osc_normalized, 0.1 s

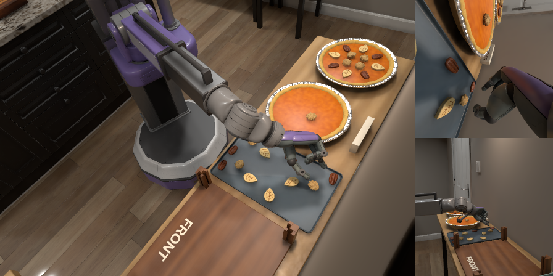R 881 158 900, 76 1 -65, -1 100 0, 19, tips 15 21 122, 16 74 123, 6 36 86, -9 31 78, -19 33 70. Base. Camera 1094 -153 1543, -57 17 -80, 49 85 -17

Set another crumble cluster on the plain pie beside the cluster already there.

[0.019, -0.013, -0.029, 0.002, -0.007, -0.009, 0.60, 0.000, 0.000, 0.000, 0.000, 0.000, 0.000, 0.000, 0.000, 0.000, 0.000, 0.000, 0.000, 0.000, 0.000, 0.000, 0.000, 0.000, 0.000]
